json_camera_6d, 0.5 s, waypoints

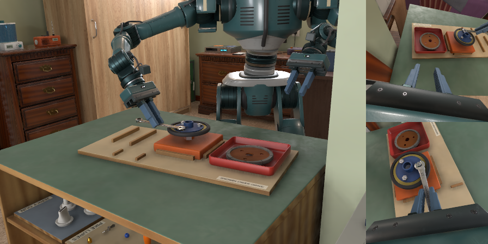R -76 0 1057, 52 85 -12, -59 25 -77, 13. L 329 -93 1064, -47 84 -27, -70 -18 69, 36. Base. Camera 396, -4 -95 -30
{"right": {"position": [-0.076, 0.000, 1.057], "rotation": [0.622, -0.471, -0.625, -0.585, 0.250, -0.772], "gripper": 0.013}, "left": {"position": [0.329, -0.093, 1.064], "rotation": [-0.529, -0.515, -0.674, -0.704, -0.178, 0.688], "gripper": 0.036}, "base": [0.000, 0.000, 0.000]}

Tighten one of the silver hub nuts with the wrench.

{"right": {"position": [-0.067, -0.005, 1.070], "rotation": [0.522, -0.438, -0.731, -0.718, 0.236, -0.654], "gripper": 0.000}, "left": {"position": [0.330, -0.093, 1.064], "rotation": [-0.529, -0.516, -0.674, -0.704, -0.178, 0.688], "gripper": 0.036}, "base": [0.000, 0.000, 0.000]}
